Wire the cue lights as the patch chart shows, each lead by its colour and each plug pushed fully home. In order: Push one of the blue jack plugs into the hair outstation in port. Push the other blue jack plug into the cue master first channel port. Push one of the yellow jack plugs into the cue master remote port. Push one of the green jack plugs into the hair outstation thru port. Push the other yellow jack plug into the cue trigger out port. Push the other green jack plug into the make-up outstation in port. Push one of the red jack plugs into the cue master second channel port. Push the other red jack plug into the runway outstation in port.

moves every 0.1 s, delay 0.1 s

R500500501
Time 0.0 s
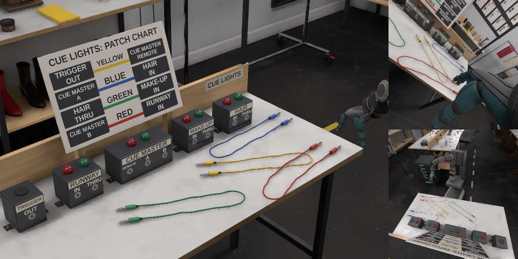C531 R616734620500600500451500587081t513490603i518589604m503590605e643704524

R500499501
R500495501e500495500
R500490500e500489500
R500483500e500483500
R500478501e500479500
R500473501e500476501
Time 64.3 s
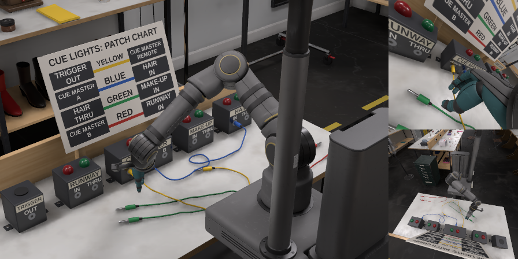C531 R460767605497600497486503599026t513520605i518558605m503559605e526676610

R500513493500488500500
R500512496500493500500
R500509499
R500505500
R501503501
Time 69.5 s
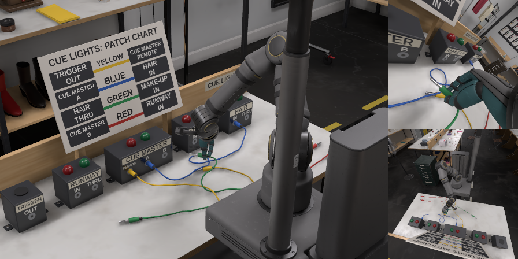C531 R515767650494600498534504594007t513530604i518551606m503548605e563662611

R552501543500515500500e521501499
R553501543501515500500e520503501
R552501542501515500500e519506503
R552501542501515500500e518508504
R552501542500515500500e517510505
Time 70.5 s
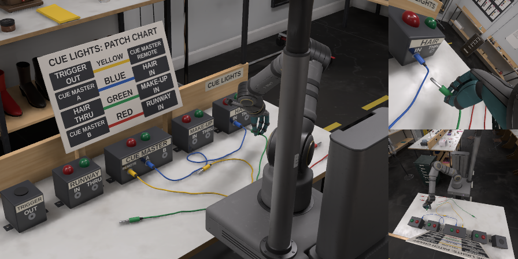C531 R560768687493600501572504570007t513530604i518551606m503548605e579670615

R532508541501511499500
R516511533501508500500
R504511524
R496509514
R495506508
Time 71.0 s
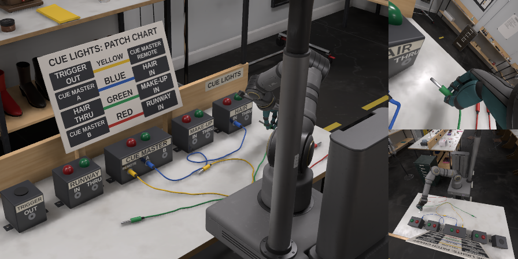C531 R568772700494600502579504561007t513530604i518551606m503548605e579681621

R496503504
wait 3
R500500500
hold
hold
R499500500
hold
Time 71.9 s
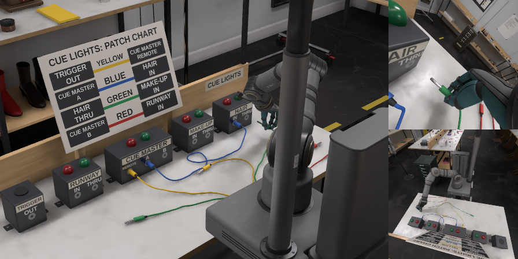C531 R567773701494600503579503561007t513530604i518551606m503548605e578682622

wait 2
R494501506
R488502512500499500500
R483503517500498500500
R482501519
R484500518
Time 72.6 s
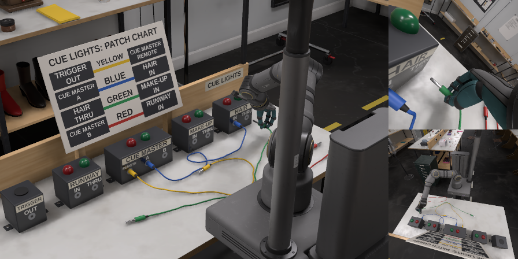C531 R562774706494600502578504563007t513530604i518551606m503548605e575686625

R486500515
R488500513
R490500511
R491500510
R492500509
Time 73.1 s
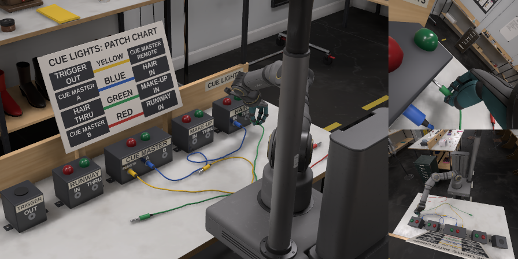C531 R557774712494600502578503563007t513530604i518551606m503548605e571691628

R494500507
hold
R496499503
hold
hold
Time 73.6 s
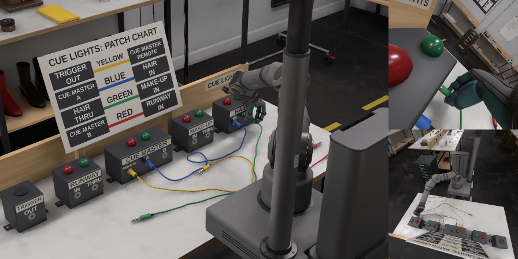C531 R556774713494600502578503563007t512530604i518551606m503548605e569693629

R499499500t502512496i499490497m501496498
R501499498t500504499i500497499m500499500
R507499492499498499500t500499500i500501500m500501500
R513501485498498499500t500502500i500496499m500499500
R511501486t500509497i499491497m501497498
R504502491499499499500t501515495i499488496m501495498
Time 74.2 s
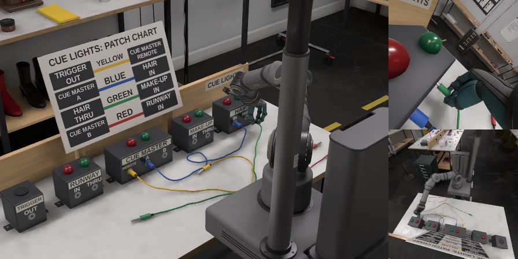C531 R558774710495600501577503564007t513530604i518550606m503548605e572690627

Rt502514495i499490496
Rt501511496i500492497
Rt501512496i500491497m500497499
R499500499t501513495
R497500502i499490496m500496498
R494500505
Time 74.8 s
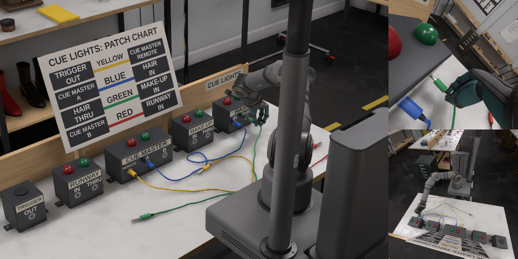C531 R559774709495600501576503564001t513533604i518547605m504547604e572690627

R492500507
R490500509
R489500511i500489496
R487500512t502513495
R486500513
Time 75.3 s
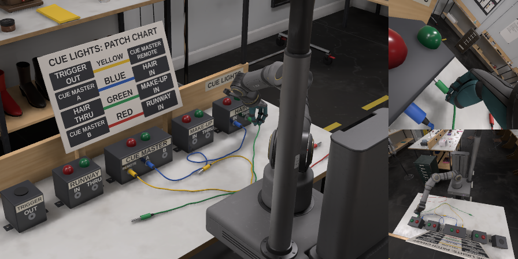C531 R557775711496600500577503564001t511534603i517548605m504546604e569693629

R485499513t503513495
hold
R491499507
hold
hold
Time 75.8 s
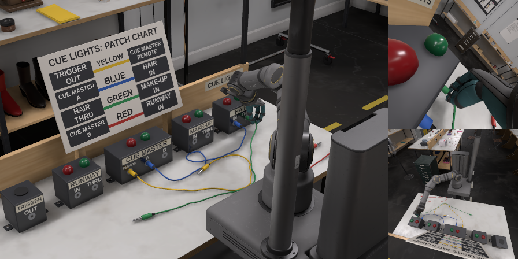C531 R556775713496600500577503563001t511534603i518548605m503546604e567695629

hold
R495499501t503511496i500491496m500497499
R499499497t503501499i500499499m500503500
R500500496t502490501i500507500m500510501
Rt502486501i500510500m500511501
Rt501487501i500510500m500509501
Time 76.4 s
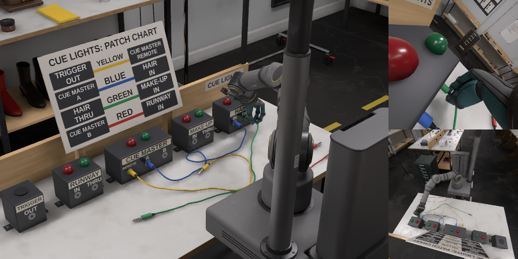C531 R555775712495600501576503564010t512530604i518552605m503553605e569693629

Ri500506500m500504500
R500499500i500501500
Rt500499500
hold
R500499500
hold
R500499500
